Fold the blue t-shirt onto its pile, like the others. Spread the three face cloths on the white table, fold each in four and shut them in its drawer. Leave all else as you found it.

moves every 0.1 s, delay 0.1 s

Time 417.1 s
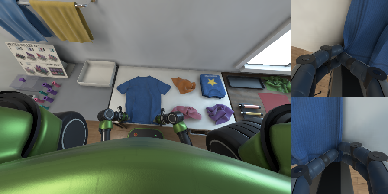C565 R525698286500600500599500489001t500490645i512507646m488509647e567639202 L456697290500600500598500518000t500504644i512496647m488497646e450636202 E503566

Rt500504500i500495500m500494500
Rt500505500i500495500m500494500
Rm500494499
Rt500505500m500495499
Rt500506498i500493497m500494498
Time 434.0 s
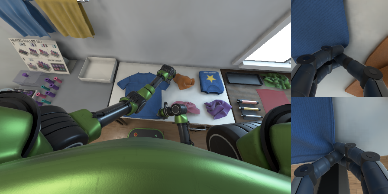C565 R531696297500600500599500488000t500498644i512500646m488500646e557644209 L554693381508600500574494567000t500500644i512498646m488499646e483627302 E503566

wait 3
L500499499
Lt500479487i500518491m500518490
L498500498500500501500t500490492i500508494m500508494
L496501497500500502500t500509499i500492499m500492499
L495502497500500503500t500518501i500483500m500484500
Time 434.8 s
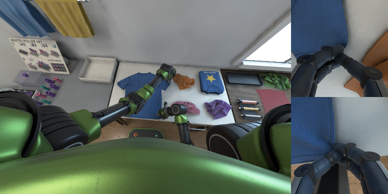C565 R531696297500600500599500488000t500498644i512500646m488500646e557644209 L554692381510600500574493567000t500500644i512498646m488498646e482628302 E503566

L495503497501500504500t500518502m500482501
L495502497501500504500t500515503i500487502
L495502497500500503500t500508501m500493501
L496501498500500502500
L498500499
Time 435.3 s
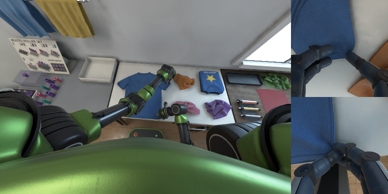C565 R531696297500600500599500488000t500498644i512500646m488500646e557644209 L552693380504600500574497567023t500521646i512481646m488480646e482629301 E503566

hold
hold
hold
L499502499
L500505500500500501500
L501509500500500502500
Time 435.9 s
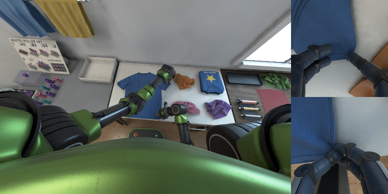C565 R531696297500600500599500488000t500498644i512500646m488500646e557644209 L551694380503600500574498567026t500522646i512480647m488479647e482628301 E503566

L501510500500500502500
L501510500500500502500
L501508500
hold
hold
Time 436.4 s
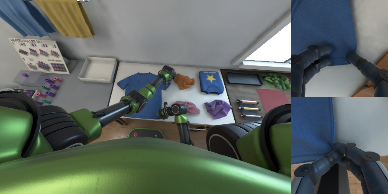C565 R531696297500600500599500488000t500498644i512500646m488500646e557644209 L552698380500600500574500567026t500522646i512480647m488479647e485625303 E503566

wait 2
Lt500495500i500505500m500505500
hold
Lt500495500i500505500m500505500
Lt500495500i500505500m500505500
Lt500495500i500505500m500505500
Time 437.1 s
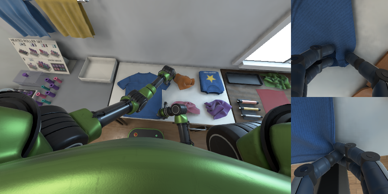C565 R531696297500600500599500488000t500498644i512500646m488500646e557644210 L552698380500600500574500567017t500518645i512484646m488484646e485625303 E503566

Lt500495500i500505500m500505500
Lt500495500i500505500m500505500
Lt500495500i500505500m500505500
Lt500495500i500505500m500505500
Lt500495500i500505500m500505500
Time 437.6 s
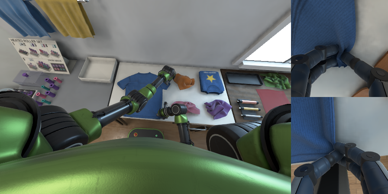C565 R531696297500600500599500488000t500498644i512500646m488500646e557644210 L552698380500600500574500567003t500511646i512490646m488490646e485625303 E503566

Lt500495500i500505500m500505500
Lt500494500i500506500m500505500
Lt500499499i500506499m500506499
L498503498500500501500t500497499i500505499m500503499
Lt500486493i500510495m500510495
Lt500477488i500516492m500516492
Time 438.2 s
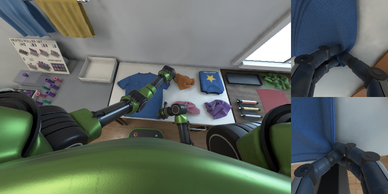C565 R531696298500600500599500488000t500498644i512500646m488500646e557644210 L552698380500600500574500567000t500509647i512494648m488494648e485625303 E503566

Lt500471483i500521488m500522488
hold
hold
Lt500473484
hold
hold
Lm500521489
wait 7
L498498499500500498500
L497493499500500496500
L497488499500500495500
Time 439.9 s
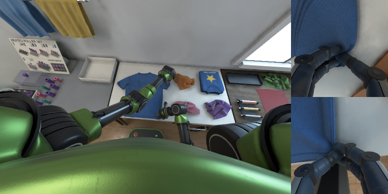C565 R531696297500600500599500488000t500498644i512500646m488500646e557644210 L552698380501600500574499567000t500507646i512495647m488494647e485625303 E503566

L497484498500500494500
L498483499500500494500
L498485499499500495500
L499490499
L499495499500501498500
